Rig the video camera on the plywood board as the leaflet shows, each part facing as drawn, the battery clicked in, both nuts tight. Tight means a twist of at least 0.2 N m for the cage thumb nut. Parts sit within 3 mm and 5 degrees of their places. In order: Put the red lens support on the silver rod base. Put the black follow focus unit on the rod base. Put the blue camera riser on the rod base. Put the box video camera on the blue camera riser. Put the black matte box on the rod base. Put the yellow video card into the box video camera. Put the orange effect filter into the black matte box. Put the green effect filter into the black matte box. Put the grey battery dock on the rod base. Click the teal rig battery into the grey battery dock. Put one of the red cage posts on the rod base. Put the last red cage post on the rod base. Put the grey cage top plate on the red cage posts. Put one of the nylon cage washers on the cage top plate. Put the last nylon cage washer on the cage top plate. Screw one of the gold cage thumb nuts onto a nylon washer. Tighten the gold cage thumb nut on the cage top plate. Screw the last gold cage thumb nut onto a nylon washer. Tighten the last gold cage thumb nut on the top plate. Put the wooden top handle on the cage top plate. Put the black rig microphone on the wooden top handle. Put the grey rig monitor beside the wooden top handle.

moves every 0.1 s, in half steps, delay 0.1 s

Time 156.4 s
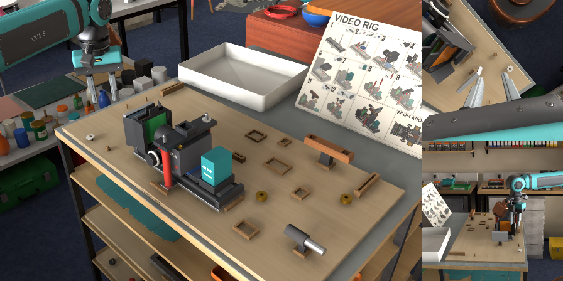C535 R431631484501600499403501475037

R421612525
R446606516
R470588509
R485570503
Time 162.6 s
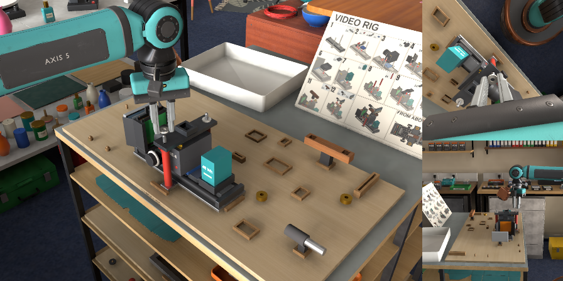C535 R475624439500600500403500475020

R496516498
R498518499
R498522499
R498524499
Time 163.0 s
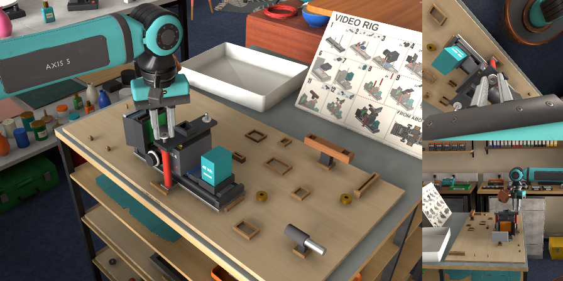C535 R475627439500600500403500475020

R498522499
R499514497
hold
hold
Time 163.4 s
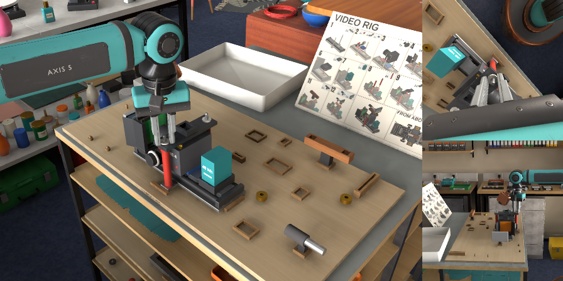C535 R475631439500600500403500475020

R498500499
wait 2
R499500497500500500510
R499500497500500500507
hold
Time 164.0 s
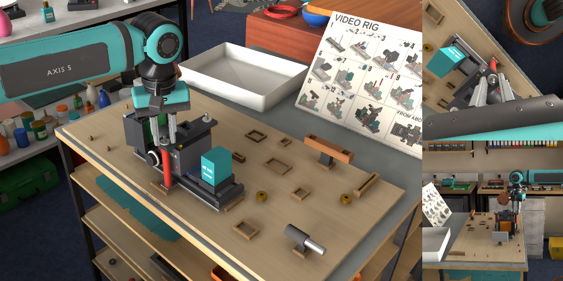C535 R475631439500600500403500475030

R498500499
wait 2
R499480497
R505458496
R522442493
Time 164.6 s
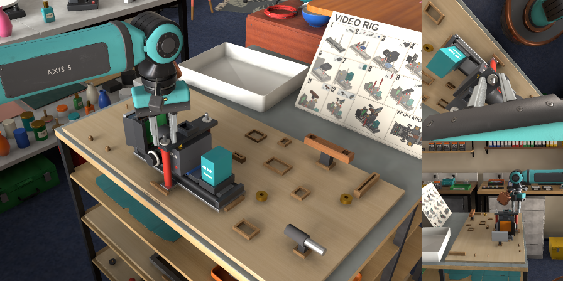C535 R475630439500600500403500475027

R544440490
R575454483500498500500
R602468480500498500505
R623488473
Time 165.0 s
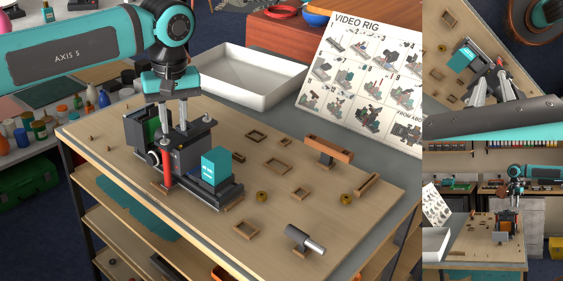C535 R482621437500600500403500474027

R639506470500496500507
R646530469
R644550468498496499505
R633574472
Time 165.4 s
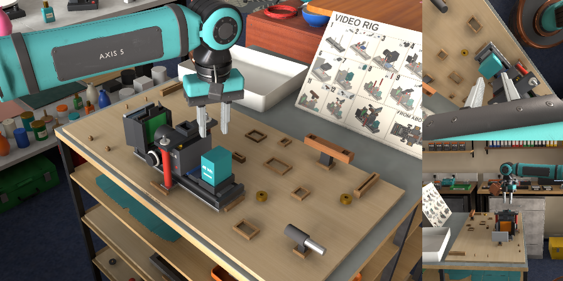C535 R504622433499600501404499473041

R619592473499498497500
R595610479
R572616484501498498500
R546612491
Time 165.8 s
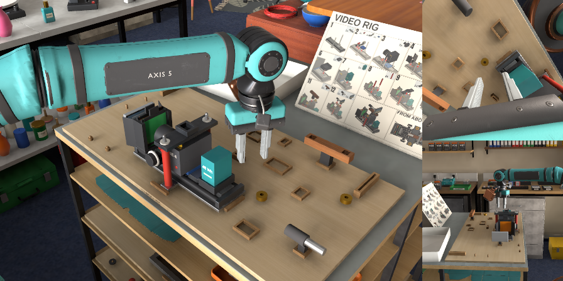C535 R523637428499600500404499472041

R525600495
R511582497
R502562496
R498536499
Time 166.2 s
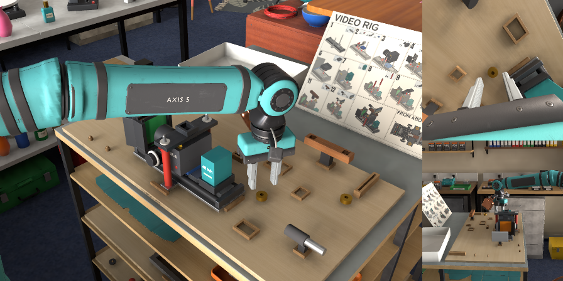C535 R528653428500600500404500471041

R496518498
hold
hold
hold
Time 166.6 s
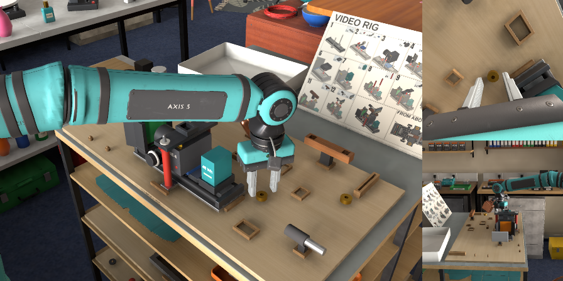C535 R528657427500600500404500471041

hold
hold
R497496501
R496496500
hold
R496496500
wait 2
R498510499
R498522499500498500500
R498528499
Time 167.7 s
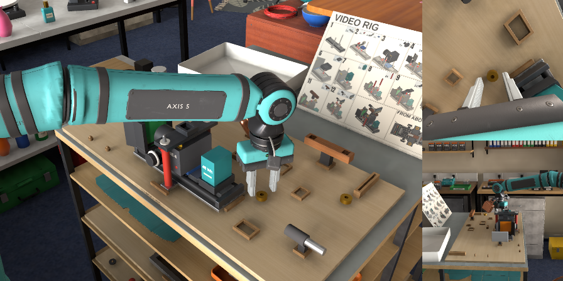C535 R528657428500600500404500471041

R497524501
R497514501
hold
hold
